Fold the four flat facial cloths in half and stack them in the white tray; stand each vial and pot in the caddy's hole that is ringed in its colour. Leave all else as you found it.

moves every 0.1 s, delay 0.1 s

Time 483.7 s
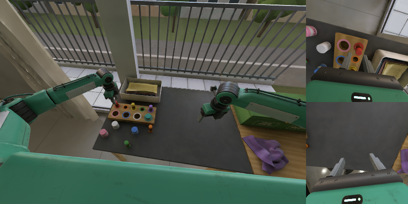C552 R575639327500600500599500514080e652575275 L435656375500600501509499600037e371591308 E505552

L511499470
L513499466e494499493
L514499464
L514499463
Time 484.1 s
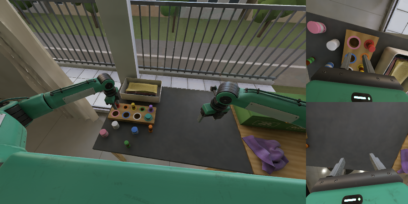C552 R575639327500600500599500514080e652575275 L440656363500600501509499600037e368591304 E505552

L514499463
L514499464
L514499463499500501500
L514499463
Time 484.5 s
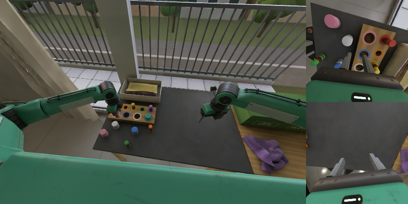C552 R575639327500600500599500514080e652575275 L446656348500600501509499600037e366592301 E505552

L514499464500500500500
L514500464500500500505
L514499464
L514499463
